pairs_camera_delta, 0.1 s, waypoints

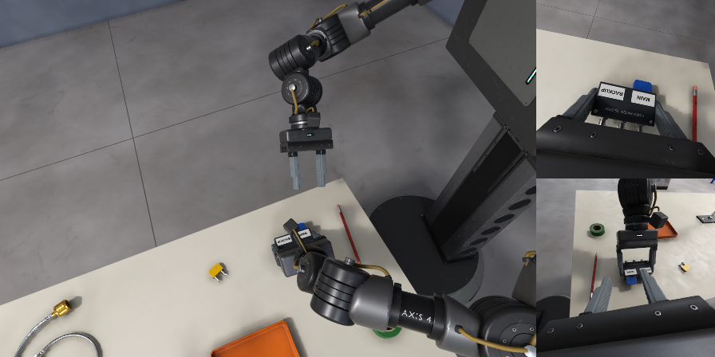R 93 10 765, 8 100 4, -94 9 -33, 50. L 64 155 813, -16 -10 98, 95 -28 13, 90. Camera 787, -6 -56 -83

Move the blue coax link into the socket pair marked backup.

R: position x=+0 y=+0 z=+0 rotation rx=-0.6 ry=+0.3 rz=+0.5 | L: position x=+0 y=-9 z=-14 rotation rx=+0.3 ry=-0.2 rz=+0.0 grip=-10
